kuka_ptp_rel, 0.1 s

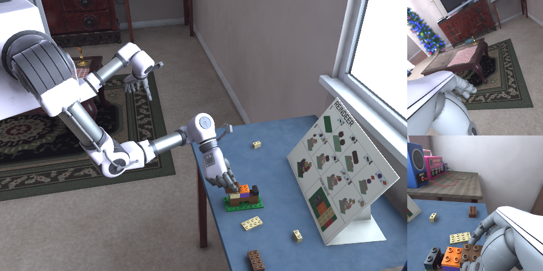R joints 14 -4 72 -52 -95 143, 468 -393 829, 35 -38 -86, -68 -73 5, 16, tips 15 22 124, 22 62 125, 5 45 63, -12 42 56, -28 40 51. L joints 18 -1 96 140 104 -98, 521 273 865, 13 1 -99, 4 -100 0, 96, tips 15 12 123, 26 -105 124, 5 -106 125, -16 -106 122, -40 -102 103. Torso joints 493. Base. Camera -128 -1023 1664, 49 64 -59, 79 -62 -2

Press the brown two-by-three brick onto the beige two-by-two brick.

R: PTP_REL {A1 -0.33, A2 0.36, A3 1.21, A4 1.82, A5 0.01, A6 -0.36}
R: GRIP(1.2)
L: PTP_REL {A1 0.06, A2 0.03, A3 -0.05, A4 0.02, A5 -0.01, A6 0.01}
